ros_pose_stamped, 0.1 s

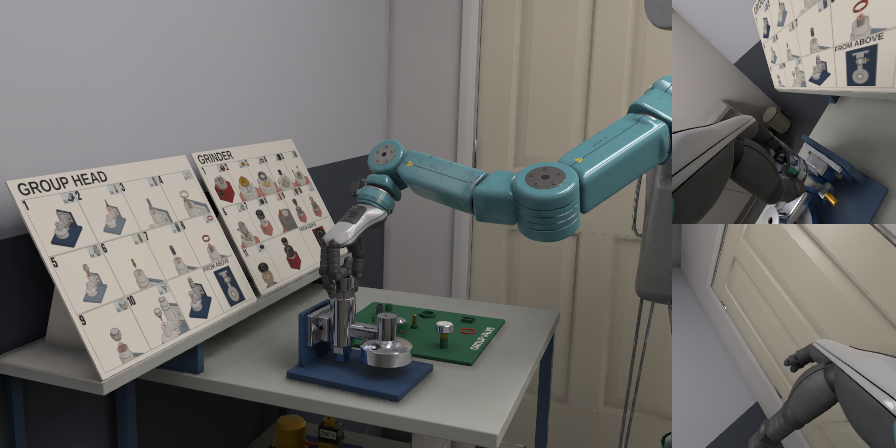R 311 -464 362, 94 33 -1, 32 -89 32, 96, tips 15 -12 123, 21 106 124, 4 106 125. L 453 598 149, 0 0 -100, -8 -100 0, 22, tips 16 -21 125, 15 -72 126, 7 -44 74. Base. Camera -304 1555 485, 62 -76 -19, -78 -63 1
right_pose: {position: {x: 0.3111, y: -0.4637, z: 0.3621}, orientation: {x: -0.673, y: -0.234, z: -0.702, w: 0.003}}
right_gripper: {position: 0.0960}
right_thumb: {thumb_x: 0.0150, thumb_y: -0.0120, thumb_z: 0.1231}
right_index: {index_x: 0.0212, index_y: 0.1056, index_z: 0.1243}
right_middle: {middle_x: 0.0040, middle_y: 0.1063, middle_z: 0.1253}
left_pose: {position: {x: 0.4526, y: 0.5982, z: 0.1492}, orientation: {x: -0.999, y: 0.039, z: 0.001, w: 0.002}}
left_gripper: {position: 0.0222}
left_thumb: {thumb_x: 0.0159, thumb_y: -0.0206, thumb_z: 0.1245}
left_index: {index_x: 0.0151, index_y: -0.0716, index_z: 0.1255}
left_middle: {middle_x: 0.0066, middle_y: -0.0439, middle_z: 0.0736}
base: {forward: 0.0000, left: 0.0000, turn_left: 0.000}

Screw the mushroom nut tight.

right_pose: {position: {x: 0.3111, y: -0.4636, z: 0.3623}, orientation: {x: -0.673, y: -0.234, z: -0.702, w: 0.003}}
left_pose: {position: {x: 0.4519, y: 0.5974, z: 0.1492}, orientation: {x: -0.970, y: 0.242, z: -0.002, w: -0.001}}
left_gripper: {position: 0.0062}
left_thumb: {thumb_x: 0.0159, thumb_y: -0.0326, thumb_z: 0.1226}
left_index: {index_x: 0.0171, index_y: -0.0586, index_z: 0.1225}
left_middle: {middle_x: 0.0066, middle_y: -0.0439, middle_z: 0.0708}
base: {forward: 0.0000, left: 0.0002, turn_left: 0.000}
